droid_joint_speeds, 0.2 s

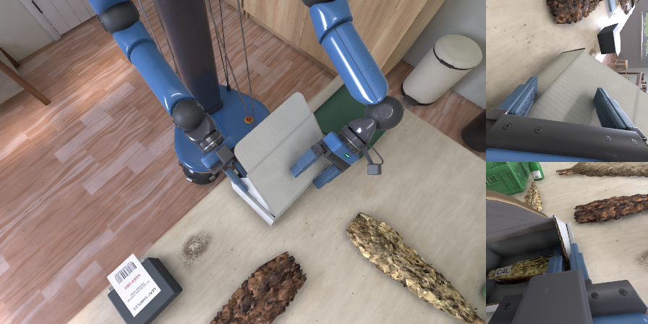R joints -3 -14 97 20 -20 -19, 537 -162 834, 89 17 -43, 17 -98 -4, 15. L joints -6 32 44 54 -76 147, 607 -19 834, 2 -79 -61, -45 -55 70, 93. Torso joints 701. Base. Camera 700 -264 1440, -33 19 -92, 54 84 -2

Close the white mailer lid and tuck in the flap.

[0.00, -0.01, 0.01, -0.01, 0.00, 0.01, 0.77, 0.00, -0.02, 0.05, 0.00, -0.01, 0.02, 0.01, 0.000, 0.000, 0.000, 0.00]
